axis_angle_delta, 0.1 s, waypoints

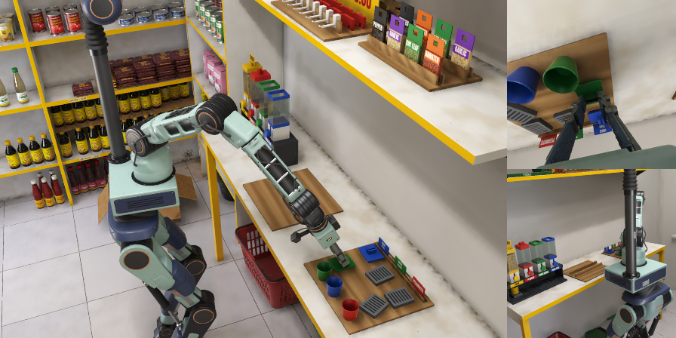R 562 -404 47, 46 6 -88, -12 99 0, 27. Base. Camera 46 -1568 1226, 17 81 -56, 97 -23 -3

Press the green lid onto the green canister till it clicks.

position: 0.0 0.0 0.6; rotation: 0.55 -0.72 0.43 0.4; gripper: 1.9
base: 0.0 0.0 0.0
